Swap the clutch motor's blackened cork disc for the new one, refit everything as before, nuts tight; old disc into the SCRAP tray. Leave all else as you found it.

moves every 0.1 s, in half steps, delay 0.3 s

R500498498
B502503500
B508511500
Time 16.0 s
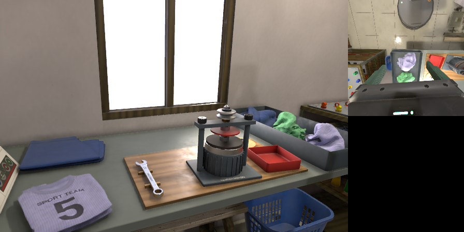C516 R676499446500600500411500454110e677419356

B516523500
B523534500
B528542500
B532547500
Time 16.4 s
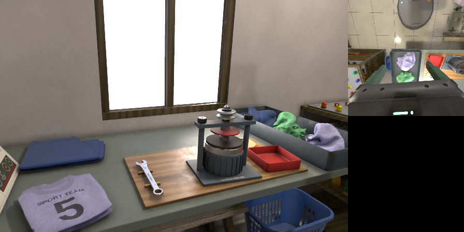C516 R671499446500600500411500454110e671419356

B534549500
B535550500
B533548500
B529542500
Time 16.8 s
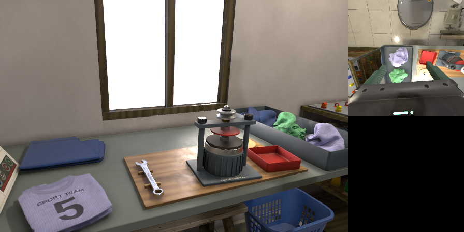C516 R649499449500600500411500454110e654419358

B524534500
B518525500
R504500498 B510515500
hold
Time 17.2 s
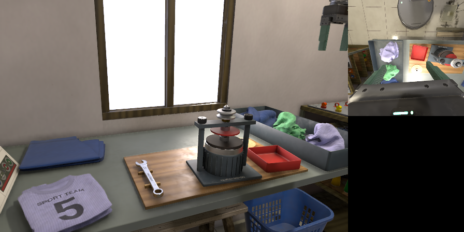C516 R624499452500600500411500454110e629419361

hold
hold
hold
hold
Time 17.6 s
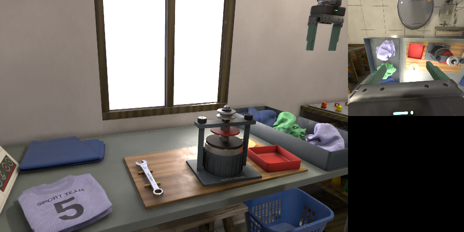C516 R619499452500600500411500454110e620419362

hold
hold
R476510494500520500460
R451520490500540500460
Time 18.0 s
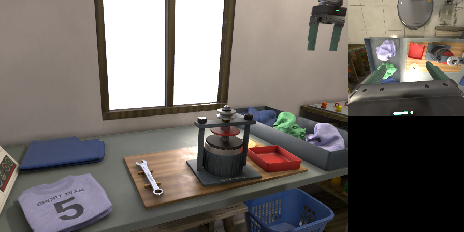C516 R618499453500600500411500454110e620419363

R425532486500560500460
R409540485500576500460
R401542483500582500460
R399542483502584500461
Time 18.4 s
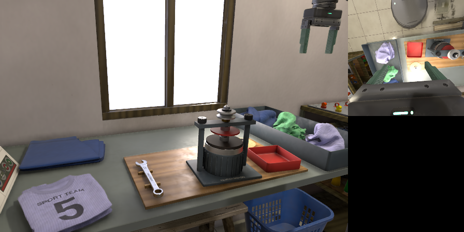C516 R609503451500600500402500480080e618419363

R399542483502586500500
R399542483500586502500
R399542483500586502500
R401542483500588502500
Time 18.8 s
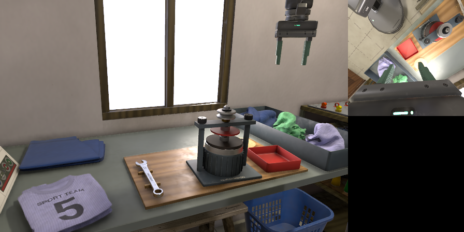C516 R589512448501600500406501534055e613420364

R401542485502588502500
R401542485502588502500
R401542483500590502500
R407540483500586500500
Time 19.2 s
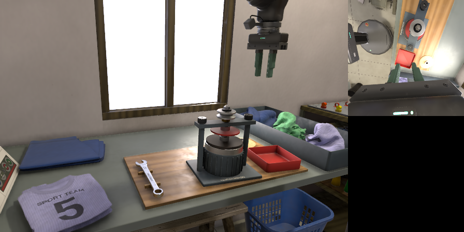C516 R567521445501600500447501585031e604422369

R427532487500570500500
R449522490500550502500
R474508494502526502500
hold
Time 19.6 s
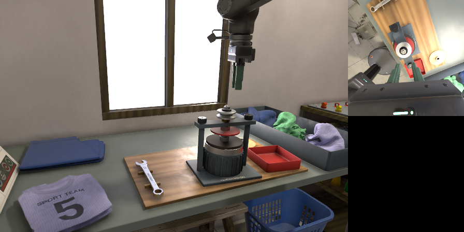C516 R544531441501600500514500599031e590428374

hold
hold
hold
hold
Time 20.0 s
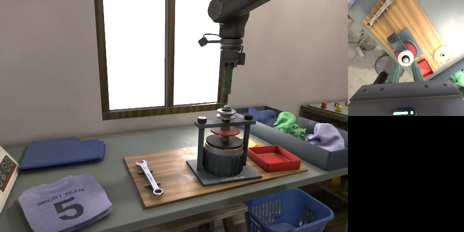C516 R541533440501600500525500597031e588429374

R504498498
hold
R504498498
hold
hold
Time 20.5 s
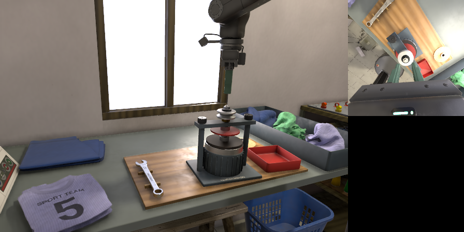C516 R541533440500600500525500597031e588429374

hold
R502516496
R502534496
R500544496
R500546496
R502538496
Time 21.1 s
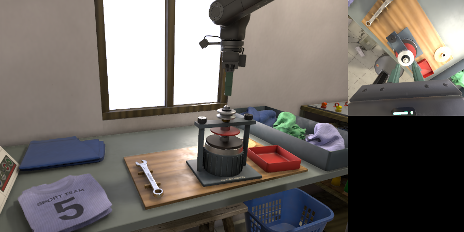C516 R541536440500600500525500597031e587429375

R502524498
R502512498
hold
hold
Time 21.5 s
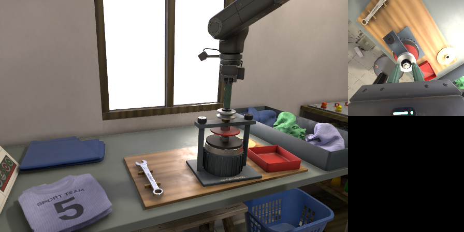C516 R541545440500600500525500597031e584432378

R502498500500500500469
hold
hold
hold
hold
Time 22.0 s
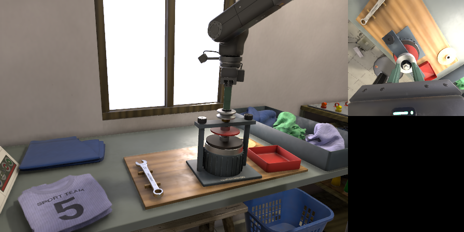C516 R541545440501600500525500597025e583432378

hold
R502498496500496500500
R502498496500480500500
R502498498500460500500
R502498498500436500500
R502498498500422500500
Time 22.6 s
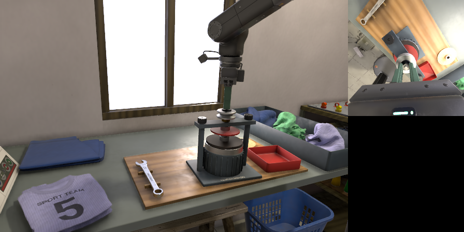C516 R541545440500600500522500598017e584432378

R502498498500446500500
hold
hold
hold
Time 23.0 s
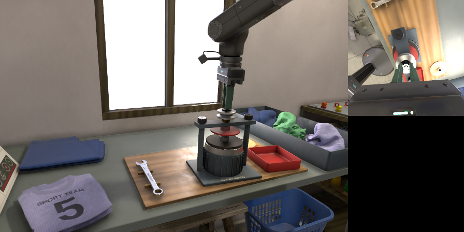C516 R541545440500600500476500597017e584432378

R502498498500470500500
R502498498500438500500
R502498498500414500500
R502498498500398500500
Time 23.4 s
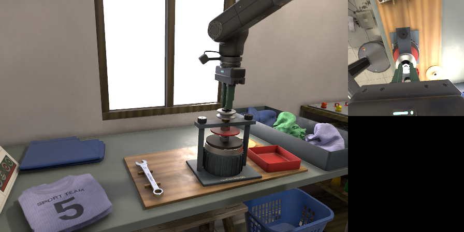C516 R541545440500600500470500596017e584432378

R502498498500392500500
R502498498500392500500
R502498498500392500500
R502498498500392500500
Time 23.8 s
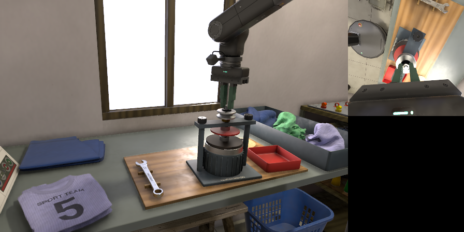C516 R541545440500600501417500555017e584432378

R502498498500392500500
R502498498500392500500
R502498498500390500500
R502498498500390498500
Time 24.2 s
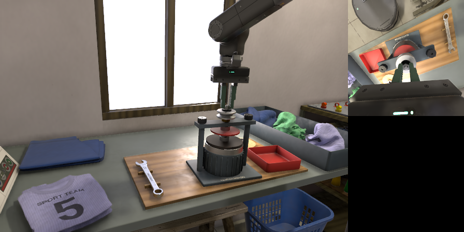C516 R541545440500600500403500477017e584432378

R502498498500392498500
R502498498500392500500
R502498498500392500500
R502498498500392500500
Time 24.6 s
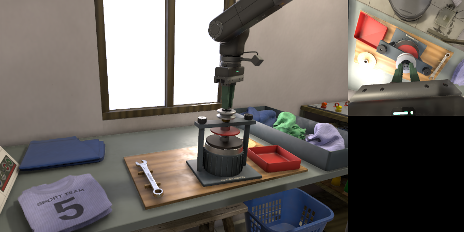C516 R541545440500600500452500413017e584432378

R502498498500392500500
R502498496500390500500
R502498496500390500500
R502498496500392500500
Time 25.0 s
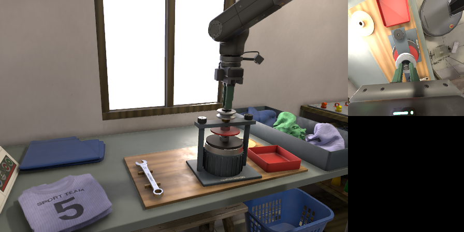C516 R541545440500600500531500405017e584432378

R502498496500392500500
R502498496500392500500
R502498496500392500500
R502498496500394500500
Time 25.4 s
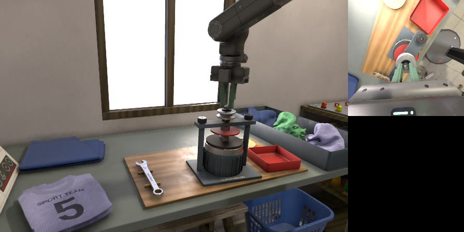C516 R541545440500600500591500458017e584432378

R502498496500406500500
R502498496500426500500
R502498496500458500500
hold
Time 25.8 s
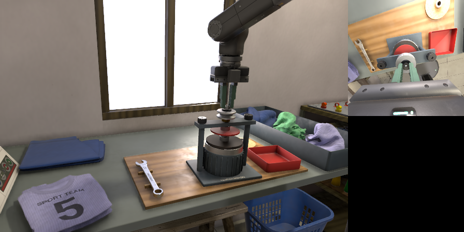C516 R541545440500600500593500536017e584432378

hold
hold
R502498496500502500514
R502498496500506500500
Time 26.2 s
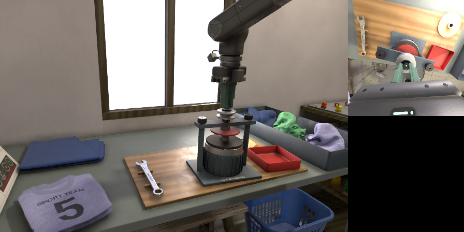C516 R541545440500600500580500560017e584432378

R502498496500518500500
R502498498500534500500
R502498500500564500500
R502498500500590500500
R502498500500600500500
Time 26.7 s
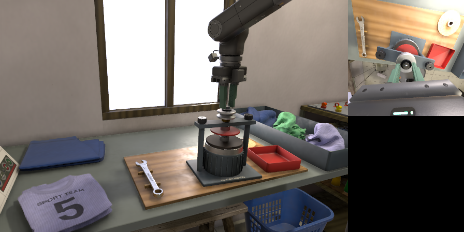C516 R541545440500600500586500552031e584432378

R500500500502602500500
R500500498502602500500
R502498498500602500500
R502498498500604500500
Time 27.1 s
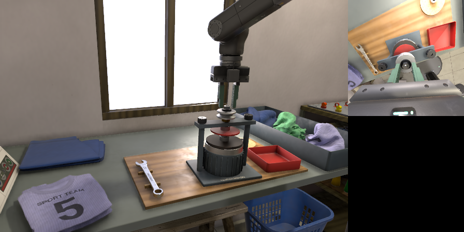C516 R541545440500600499600500497031e584432378

R502498498500604500500
R502498498500602500500
R502498498500602500500
R502500498500602500500
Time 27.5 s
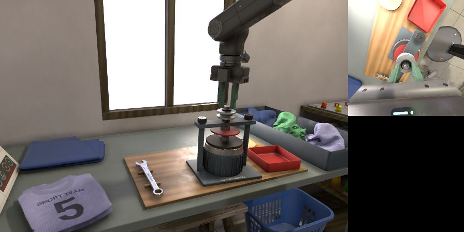C516 R541545440500600500562500421031e584432378

R502500498500602500500
R502498500500604500500
R502498500500604500500
R502498498500602500500
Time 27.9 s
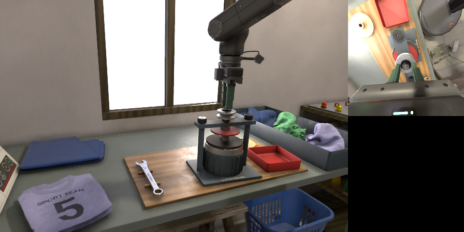C516 R541545440500600500498500400031e584432378

R502498498500602500500
R502498498502602500500
R502498498502602500500
R502498498500602500500
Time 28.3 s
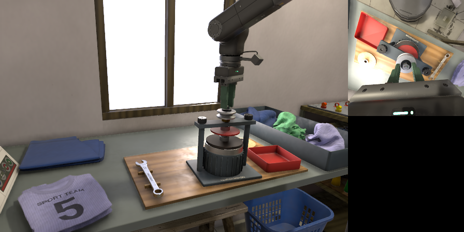C516 R541545440500600500422500438031e584432378

R500500500500604500500
R500500500500604500500
R502498498500602502500
R504498498500602502500
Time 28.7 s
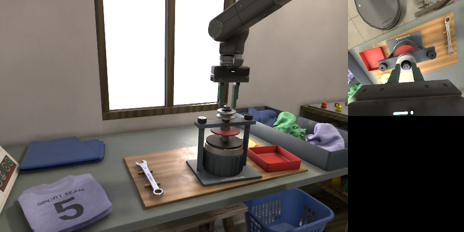C516 R541545440500600500400500501031e584432378

R502498498500602500500
R502498498500602500500
R502498498500596500469
R502498498500562500500
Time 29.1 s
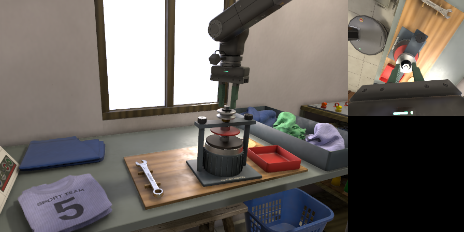C516 R541545440500600500437500578031e584432378

hold
hold
R502498498502490500500
R502498498500468500500
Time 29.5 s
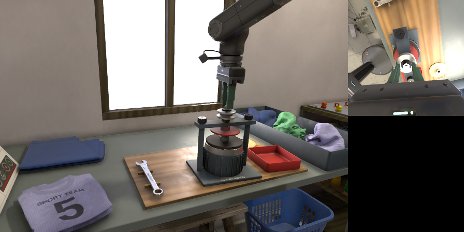C516 R541545440500600500488500599031e584432378

R502498498500442500500
R502498498500420500500
R502498498500404500500
R502498498500398500500
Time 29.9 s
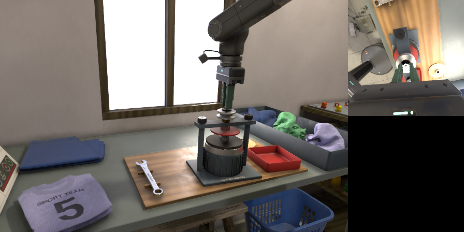C516 R541545440500600500472500596017e584432378

R502496498500396500500
R502496498500396500500
R502496498500398500500
R502496498500398500500
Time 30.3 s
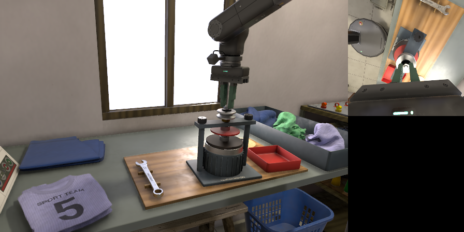C516 R541545440500600500421500561017e584432378

R502496498500396500500
R502496498500396500500
R502496498500398500500
R502496498500398500500
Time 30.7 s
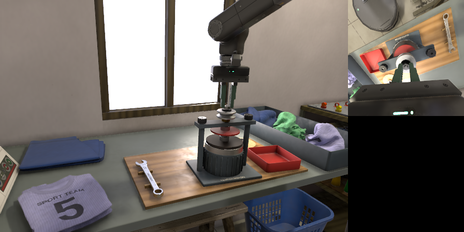C516 R541545440500600500402500478017e584432378

R502494498500396500500
R502494498500396500500
R502494498500398500500
R502494498500398500500
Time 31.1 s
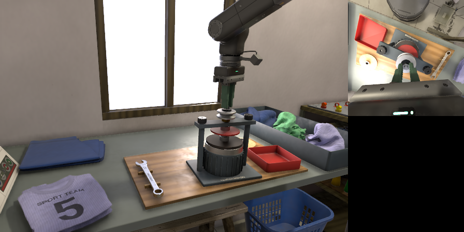C516 R541545440500600500446500416017e584432378

R502494498500396500500
R502494498500396500500
R502494498500398500500
R502492498500398500500
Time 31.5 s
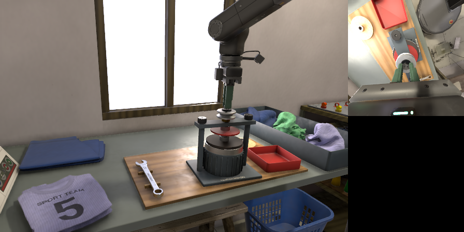C516 R541545440500600500522500402017e584432378

R502492498500396500500
R502492498500396500500
R502492498500398500500
R502492498500398500500
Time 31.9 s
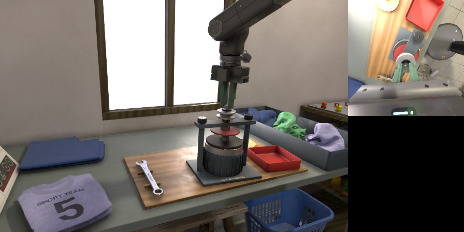C516 R541545440500600500584500446017e584432378

R502492498500398500500
R502492498500412500500
R502492498500430500500
R502492498500460500500
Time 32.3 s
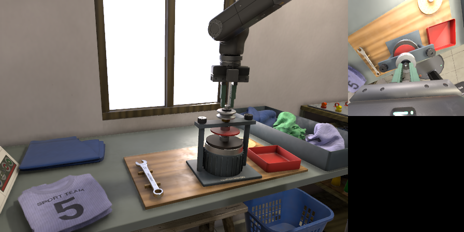C516 R541545440500600500598500521017e584432378

hold
R502492498500498500500
hold
hold
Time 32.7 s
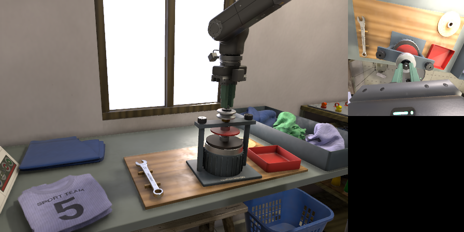C516 R541545440500600500580500560017e584432378

R502494498500502500514
R502496498500506500500
R502498498500518500500
R502498498500534500500
R502498498500562500500
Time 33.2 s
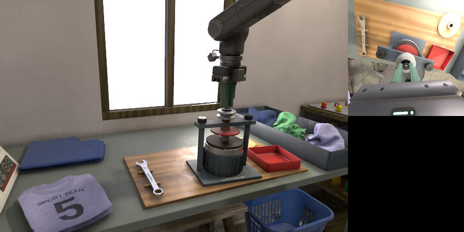C516 R541545440500600500581500559017e584432378

R502500498500588500500
R502500498500600500500
R502500498500602500500
R502498498500602500500
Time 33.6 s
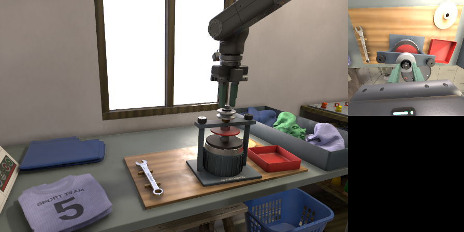C516 R541544440500600500596500526031e584432378

R502498498500604500500
R502498498500604500500
R502500498500602500500
R502500498500602500500
